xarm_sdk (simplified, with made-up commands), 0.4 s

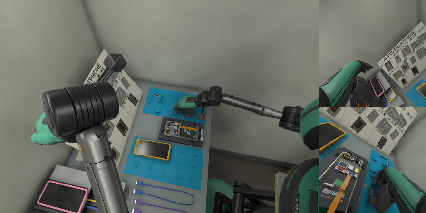R 430 -335 855, 0 1 -100, 100 -8 0, 4, tips 18 33 106, 18 60 108, 6 44 73, -10 41 63, -21 39 58. L 603 40 1253, 0 0 -100, -100 0 0, 96, tips 15 12 123, 21 -106 124, 4 -106 125, -13 -107 122, -28 -104 102. Base. Camera 377 127 1617, 20 -51 -84, -94 -35 -1
right.set_servo_cartesian([430.1, -335.4, 855.1, 180.0, -0.7, 85.6])
right.set_gripper_position(34)
right.move_thumb(17.7, 33.2, 106.2)
right.move_index(18.4, 60.5, 108.2)
right.move_middle(5.9, 43.6, 72.7)
right.move_ring(-10.2, 41.0, 62.5)
right.move_little(-21.3, 38.9, 57.7)
left.set_servo_cartesian([603.1, 39.7, 1253.3, 179.8, 0.0, -90.0])
left.set_gripper_position(850)
left.move_thumb(15.1, 12.0, 123.1)
left.move_index(21.1, -105.7, 124.2)
left.move_middle(4.0, -106.2, 125.3)
left.move_ring(-12.5, -106.9, 121.5)
left.move_little(-28.1, -104.4, 102.2)
base.move(0.0, 0.0, 0.0)

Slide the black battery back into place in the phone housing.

right.set_servo_cartesian([409.5, -290.0, 894.0, 181.0, -0.6, 87.9])
right.move_thumb(17.8, 32.8, 106.3)
right.move_index(18.4, 61.2, 108.1)
right.move_middle(6.3, 43.5, 74.0)
right.move_ring(-10.2, 40.9, 65.2)
right.move_little(-20.8, 39.2, 58.9)
left.set_servo_cartesian([603.2, 39.7, 1253.3, 179.8, 0.0, -90.0])
base.move(0.0, 0.1, 0.0)
